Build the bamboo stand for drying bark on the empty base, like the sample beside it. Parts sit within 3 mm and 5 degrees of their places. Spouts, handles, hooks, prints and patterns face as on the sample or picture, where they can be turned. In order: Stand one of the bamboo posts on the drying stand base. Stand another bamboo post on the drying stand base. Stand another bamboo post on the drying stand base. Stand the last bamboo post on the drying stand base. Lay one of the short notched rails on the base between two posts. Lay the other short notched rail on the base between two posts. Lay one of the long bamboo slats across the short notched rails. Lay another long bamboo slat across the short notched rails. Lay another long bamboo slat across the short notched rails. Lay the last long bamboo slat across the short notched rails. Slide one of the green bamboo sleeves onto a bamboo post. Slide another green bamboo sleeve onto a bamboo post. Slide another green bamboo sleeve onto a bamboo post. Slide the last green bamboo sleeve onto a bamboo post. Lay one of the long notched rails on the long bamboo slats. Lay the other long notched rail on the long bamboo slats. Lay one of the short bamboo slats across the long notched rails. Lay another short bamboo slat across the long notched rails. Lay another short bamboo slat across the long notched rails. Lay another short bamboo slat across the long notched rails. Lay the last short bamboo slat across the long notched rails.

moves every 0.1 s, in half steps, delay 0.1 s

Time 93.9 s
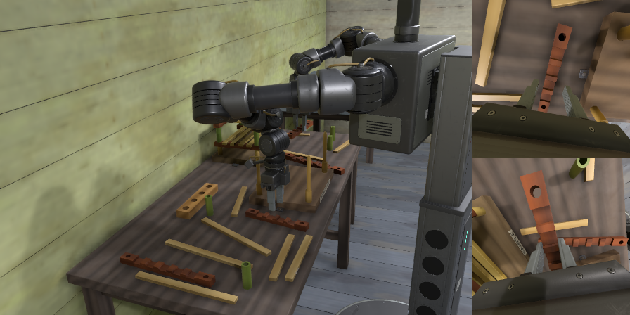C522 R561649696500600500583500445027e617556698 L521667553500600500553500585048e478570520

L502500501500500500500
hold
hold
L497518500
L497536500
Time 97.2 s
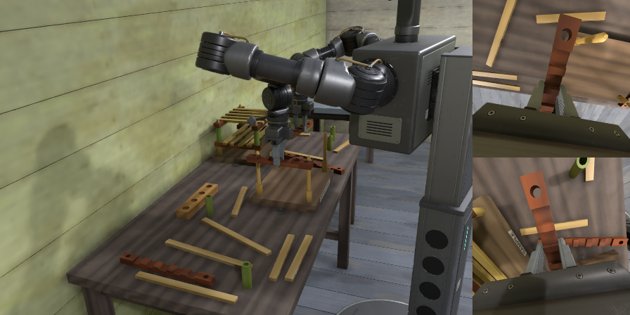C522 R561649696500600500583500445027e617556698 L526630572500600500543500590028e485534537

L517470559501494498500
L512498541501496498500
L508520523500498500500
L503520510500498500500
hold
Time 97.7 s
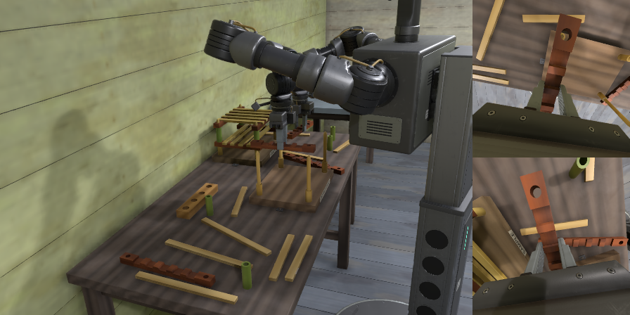C522 R561649696500600500583500445027e617556698 L530627583500600500540500592028e489534545

hold
hold
hold
L498506499
L498514496
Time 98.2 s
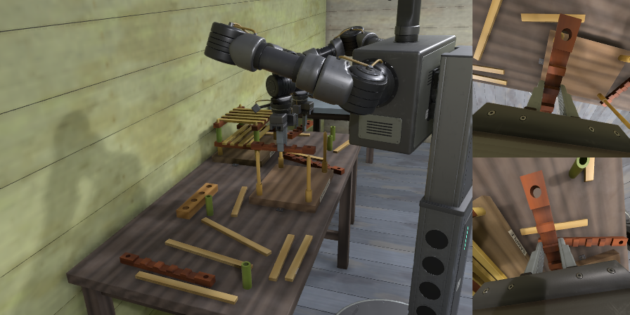C522 R561649696500600500583500445027e617556698 L530628583500600500539500592028e489535545

L500520497
L501524498
L501530498e497518508
L500540500
L500552500
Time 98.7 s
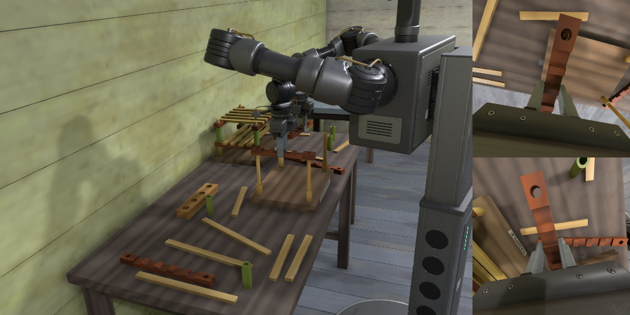C522 R561649696500600500583500445027e617556698 L529634583500600500539500592028e488540547

L500564500
L500570500
L500572500
L500564500
L501558498
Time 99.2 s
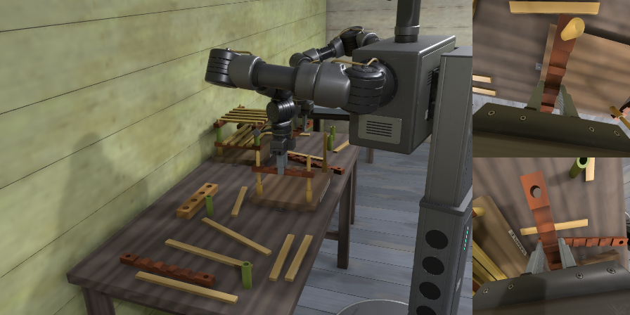C522 R561649696500600500583500445027e617556698 L529652583501600500539500592028e487557551

L501544498e501534506
L501530498e500522503
L500518500e500514503
L500512500e500508503
L500506500
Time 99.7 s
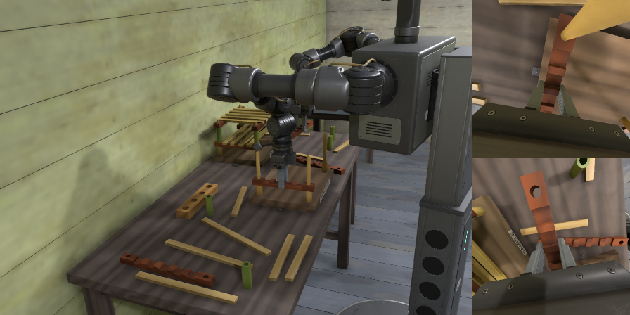C522 R561649696500600500583500445027e617556698 L529661583500600500539500592028e487562552

hold
hold
hold
L500506500500500500516
hold
hold
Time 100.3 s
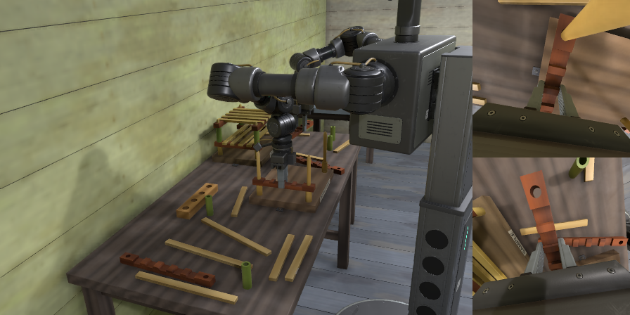C522 R561649696500600500583500445027e617556698 L529661583500600500540500592028e487562552

hold
hold
hold
hold
hold
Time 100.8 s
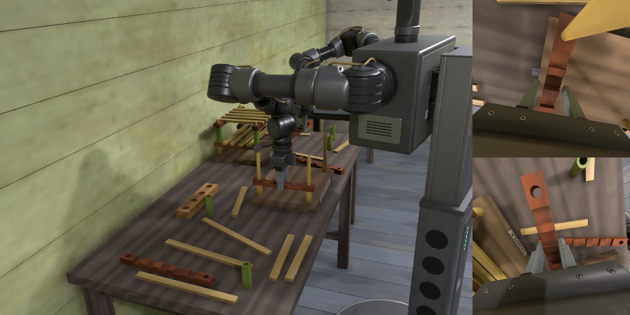C522 R561649696500600500583500445027e617556698 L529662583500600500540500592044e487563552

hold
R500488497500492500500 L498478499
R500474493500480500500 L497458498
R499462484500470500500 L488452489
R499460474500466500500 L473464476500502500500
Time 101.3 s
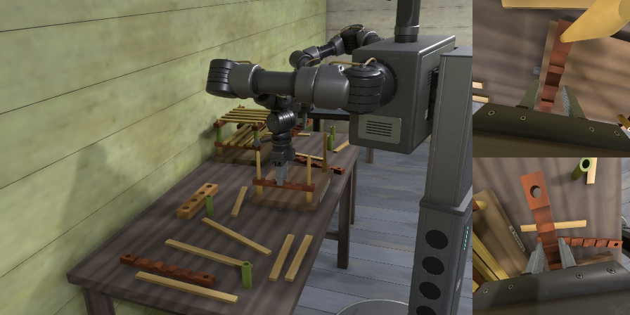C522 R561645695500600500590500456027e617553698 L528655582500600500539500592044e486557550

R496462468500464500500 L452482458
R495466462500462500500 L430500443500504497500
R493470458500460500500e488466489 L419512432500504500500
R494470457500460500500e486452485 L415516429500504500500
R497472456500462500500e484458484 L417516430500504500500
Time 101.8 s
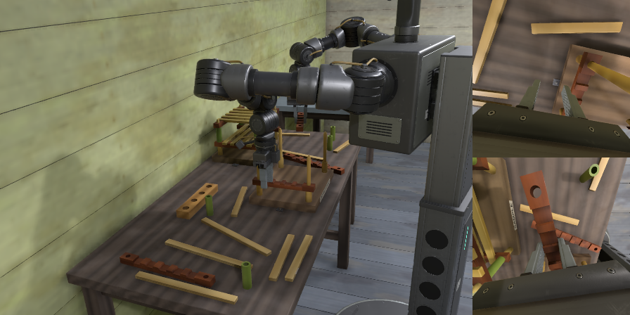C522 R560636685500600500600500490027e615544696 L510655567501600500542500591044e478556525

R498476454500462500500e488468486 L419514432500504500500
R498480454498462499500e487478488 L417514430499504502500
R496478455498462499500 L416514432499504502500
R495478452500460500500 L416516432502504501500e505502410
R495480452500462500500 L419516432502504501500e509510415
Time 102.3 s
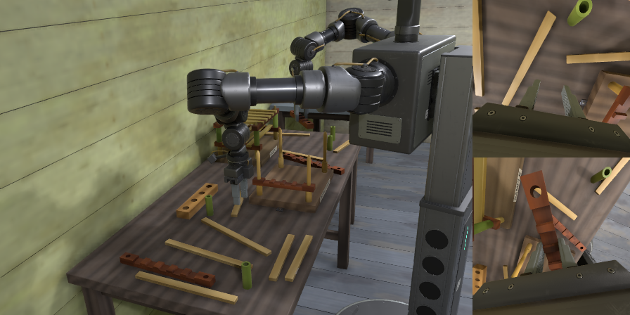C522 R559630673500600500597500526027e612537692 L488659549501600500546500589044e477558499

R495480452500462500500 L417516430500504500500e511520419
R495482452500462500500 L417516430499506502500
R495484452500462500500 L419514432
R495484452498460499500 L416516432499504502500
R495484452498460499500 L417518433500504500500
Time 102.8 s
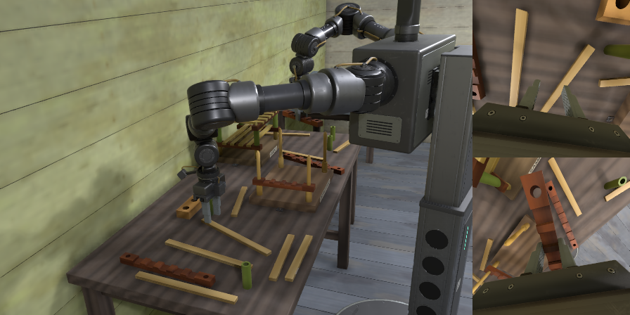C522 R557625659500600500581500559027e606532688 L466663530501600500549500587044e481562482

R495486452500462500500 L425520436502504501500
R496492450499462502500 L440526450
R496496450499462502500 L459528465499502502500
R497506453498462499500 L479518485499502502500
R496516460498464499500 L494506498
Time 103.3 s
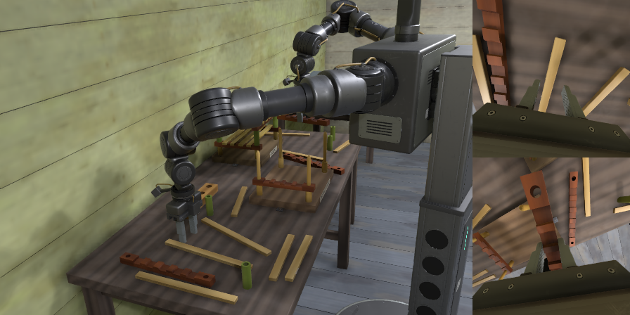C522 R556624646500600500555500584027e599530682 L452670519501600500552500586044e481565479

R499522474500470500500e479506485
R501522486500478500500
R499514494500488500500
hold
hold
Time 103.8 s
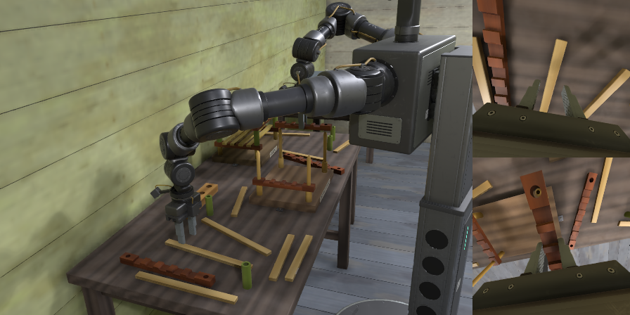C522 R556628642500600500540500592027e596532680 L452670519500600500552500586044e482565478

hold
R500504500 L503508500
R497510500 L504518498500502500500
R497518500 L503534500
R499522502 L500544500
R500530500 L500538500
